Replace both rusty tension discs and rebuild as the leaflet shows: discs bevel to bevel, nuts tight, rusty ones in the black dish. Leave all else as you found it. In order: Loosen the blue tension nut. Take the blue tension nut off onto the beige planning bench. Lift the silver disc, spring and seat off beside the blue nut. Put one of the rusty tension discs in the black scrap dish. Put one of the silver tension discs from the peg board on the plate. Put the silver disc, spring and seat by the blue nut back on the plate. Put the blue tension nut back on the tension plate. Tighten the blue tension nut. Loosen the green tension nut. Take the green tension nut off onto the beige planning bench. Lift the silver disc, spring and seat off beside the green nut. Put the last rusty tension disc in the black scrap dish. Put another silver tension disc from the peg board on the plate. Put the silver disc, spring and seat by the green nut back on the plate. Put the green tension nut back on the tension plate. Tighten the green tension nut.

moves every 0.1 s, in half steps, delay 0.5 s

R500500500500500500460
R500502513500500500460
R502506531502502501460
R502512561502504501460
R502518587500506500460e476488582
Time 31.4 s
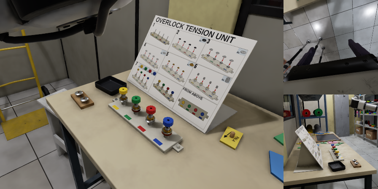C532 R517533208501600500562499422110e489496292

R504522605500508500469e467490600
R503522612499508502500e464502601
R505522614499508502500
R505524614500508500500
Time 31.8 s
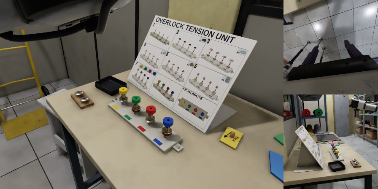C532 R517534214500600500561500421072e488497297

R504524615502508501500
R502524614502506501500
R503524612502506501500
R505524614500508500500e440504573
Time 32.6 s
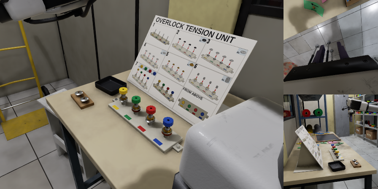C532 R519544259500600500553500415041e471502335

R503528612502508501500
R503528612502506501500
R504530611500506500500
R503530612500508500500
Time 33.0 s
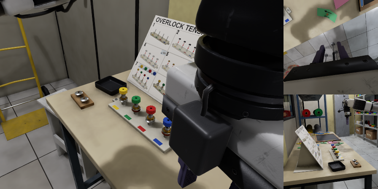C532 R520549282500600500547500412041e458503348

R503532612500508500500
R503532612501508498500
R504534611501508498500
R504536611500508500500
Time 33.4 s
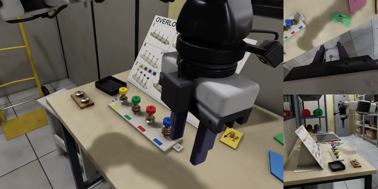C532 R521555305500600500543500410041e447508357

R504540605502506501500
R503542602503506500500
R502540584501506498500
R502532561500504500500
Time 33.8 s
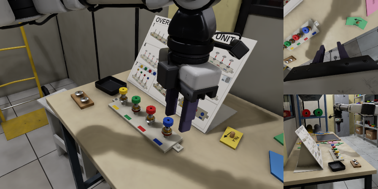C532 R521561328500600500537500407041e438512362

R502520534500502500500
hold
hold
hold
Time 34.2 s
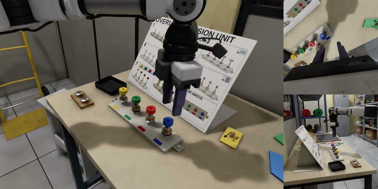C532 R522569348500600500533500406041e433517364

hold
R502518501500490500500
R502536501500480500500
R503552500500478500500
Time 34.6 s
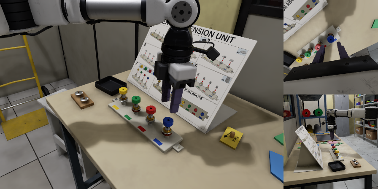C532 R522572353500600500532500405041e433518364

R503554500500484500500
R500552500
R500542500
R500526500
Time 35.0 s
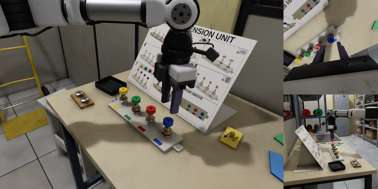C532 R523575353500600500538500408041e433520364

hold
R500500500
hold
hold
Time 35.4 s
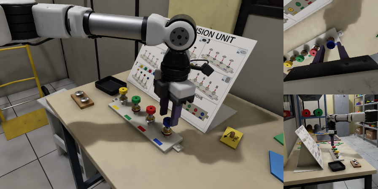C532 R523585353500600500545500411041e433524364

R500500500500498500481
hold
hold
hold
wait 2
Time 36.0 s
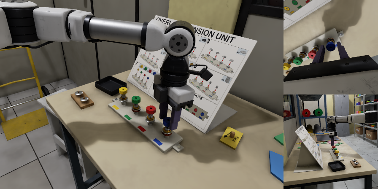C532 R523587353500600500545500411041e433525364

R500500500500500500493
R500500500500500500504
hold
hold
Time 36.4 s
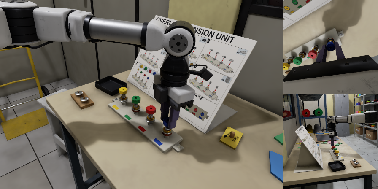C532 R523587353500600500546500411027e433525364

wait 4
R500500500502474501500
R500500500502444501500e501508498
R500500500502412501500
R500500500502390501500
R500500500502378501500
R500500500502376501500
R498500499502376501500
R497500500502376501500
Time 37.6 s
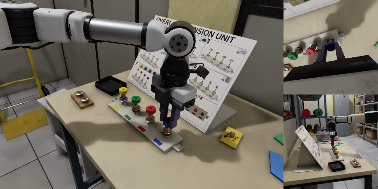C532 R523587353500600500573500431027e433526364

R497500500502376501500
R497500500500376500500e500512500
R498500499500376500500
R498500499502376501500
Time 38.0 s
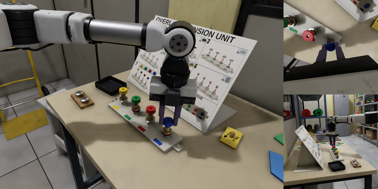C532 R523587353500600500600500510027e433526364

R497500500502376501500
R497500500502376501500
R497498500502376501500
R498498499502376501500e501514498
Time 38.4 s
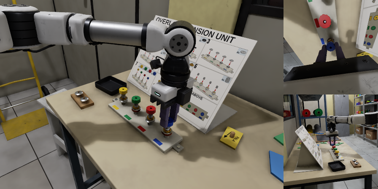C532 R523587353500600500557500582027e433528364

R498498499502376501500
R498498499502376501500
R497498498502376501500
R498498499502376501500
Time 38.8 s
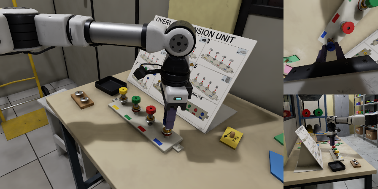C532 R523587353500600500475500597027e433529364

R498498499502376501500
R498498499500376500500
R498498499500376500500
R498498499500380500500
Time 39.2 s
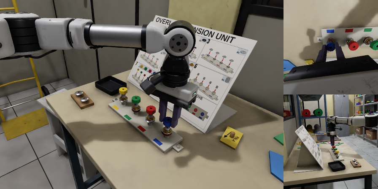C532 R523586353500600500410500543027e433531364

R498498499500398500500e502518497
R498500499500422500510
R498500499500456500500
hold
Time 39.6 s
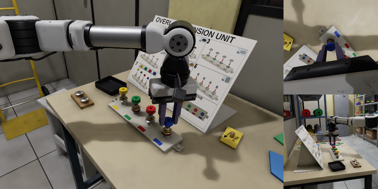C532 R523586353500600500409500459027e433533363

hold
hold
hold
R500498500500526500500
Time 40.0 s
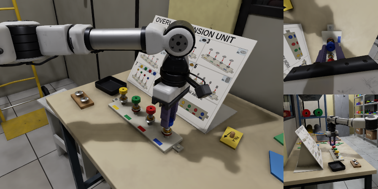C532 R523586353500600500445500417027e433536363

R500498500500556500500
R500500500500588500500
R500500500499610502500
R500500500499622502500
R501500498498624499500
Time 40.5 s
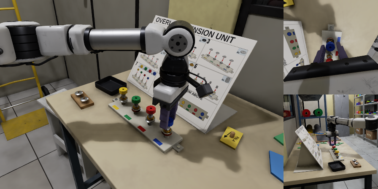C532 R523586353500600500444500417037e433535363

R500500500498624499500
R500500500500624500500
R500500500500624500500
R500500500498624499500e500500500
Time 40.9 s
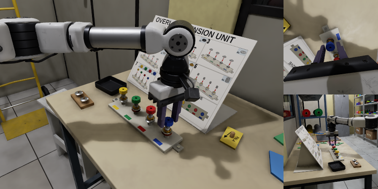C532 R523586353499600500406500467037e433532363

R500500500498624499500
R500500500498622499500
R500500500500624500500
R499500502500624500500
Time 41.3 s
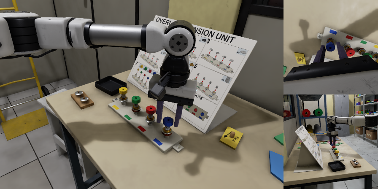C532 R523586353500600501414499551037e433530364

R500500500499624502500
R500500500497624500500
R501500498498624499500e500500500
R500500500498624499500
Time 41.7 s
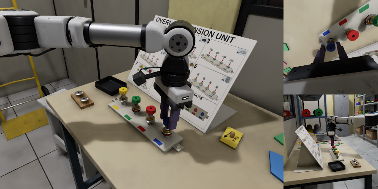C532 R523586353500600500482500598037e433529364

R500500500500624500500
R502500501500624500500
R500500500500624500500
R500500500500622500500e500502500
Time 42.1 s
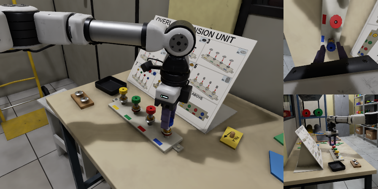C532 R523586353500600500564500577037e433527364

R500500500500624500500
R500500500499620502500
R499498502499602502500
R500500500498578499484
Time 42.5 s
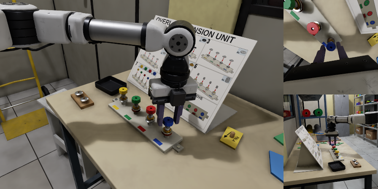C532 R523586353500600500600500501037e433526364

R500500500498544499500
hold
hold
hold
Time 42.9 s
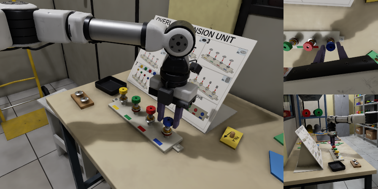C532 R523586353500600500568501426037e433525364

hold
R500500500500500500493
hold
hold
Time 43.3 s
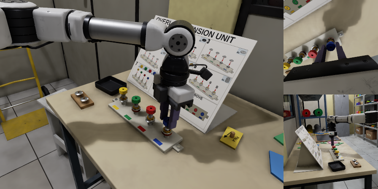C532 R523586353500600500545500411028e433525364

R500500500502474501500
R500500500502444501500
R500500500502412501500
R500500500502392501500
R500500500502380501500e501510498
R499500502502376501500
R499500502502376501500
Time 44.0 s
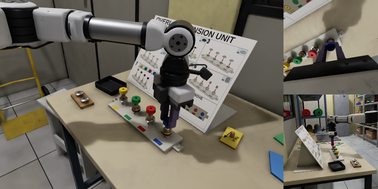C532 R523586353500600500555500417028e433525364

R499500502502376501500
R499500502502376501500
R497500500500376503500
R497500500500376503500
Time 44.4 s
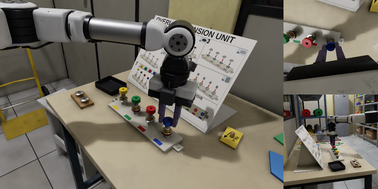C532 R523586352500600500597499477028e433527364

R497500500500376503500
R497500500500376503500e501512498
R496500499500376503500
R496500499500374503500
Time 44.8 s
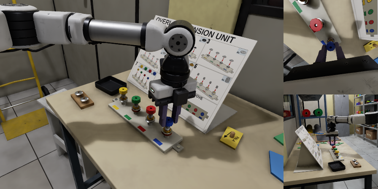C532 R523586352501600500581499559028e433527364

R496500499500376503500
R496500499500376503500
R497500498500376503500
R497500498500376503500
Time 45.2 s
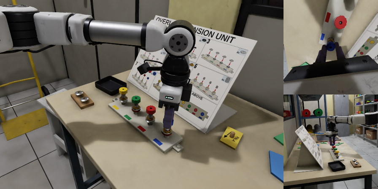C532 R523586353501600500507500600028e433529364

R497500498500376503500e501512498
R497500498500376503500
R497500498500376503500
R498500496500376503500
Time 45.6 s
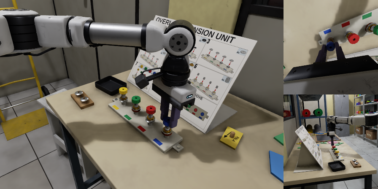C532 R523586353501600500428500570028e433530364

R498500496500380503500e502514497
R500500497499398502500
R500500497499422502510
R500500497499456502509
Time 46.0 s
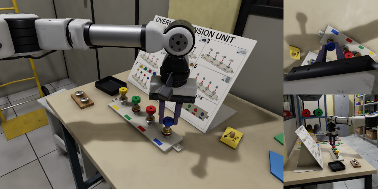C532 R523586353501600500400501491028e433532364

hold
hold
hold
R500500500500500500500
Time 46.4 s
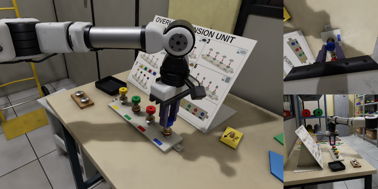C532 R523586353500600500435501424028e433534363

hold
hold
R500500500500526500500
R500500500500556500500
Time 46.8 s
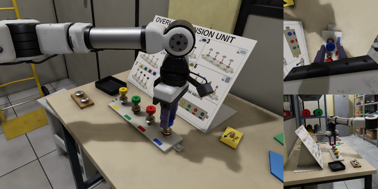C532 R523586353500600500445500416037e433534363

R500500500500590500500
R500500500500610500500
R500498500498620499500
R500498500497624500500
R499500502500624500500e500498500
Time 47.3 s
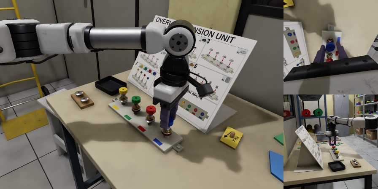C532 R523586353500600500436500423037e433534363

R500500500500624500500
R500500500498624499500
R500500500498624499500
R500500500500624500500
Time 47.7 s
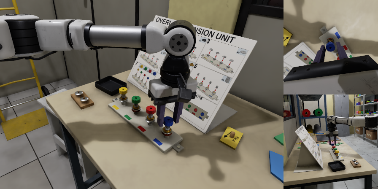C532 R523586352500600500401500488037e433531364

R500500500500624500500
R500500500500624500500
R500500500497624500500
R500500500497624500500e500500500
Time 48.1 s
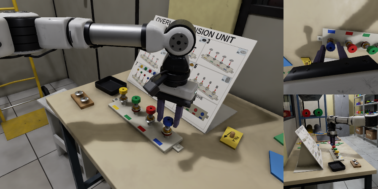C532 R523586353500600500427500568037e433530364

R500500500498624499500
R500500500500624500500
R500498500500624500500
R500500500500624500500
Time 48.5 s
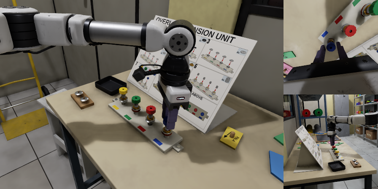C532 R523586353500600501504499600037e433527364

R500502500498622499500
R500500500497622500500
R500500500499624502500e500498500
R500500500500624500500
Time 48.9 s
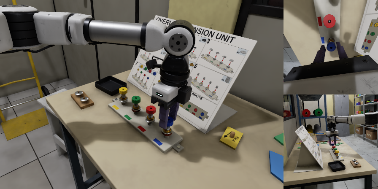C532 R523586353500600500579500561037e433527364

R500500500500620500500
R502498501498602499500
R500500500500578500484
R500500500500544500500
